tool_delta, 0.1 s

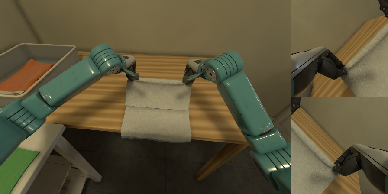R 184 348 444, -1 96 27, -3 -27 96, 2, tips 17 34 125, 21 52 126, 3 50 125. L -61 348 470, 6 96 26, -22 27 -94, 2, tips 18 -32 125, 22 -49 125, 7 -49 126. Base. Head 6 46. Camera 494, 0 72 70, 100 0 0

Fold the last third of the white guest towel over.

R496520505504500502498t501530487i498479490m502490495 L496481504497499498498t500468486i496520490m498511494 B500500500 E500500
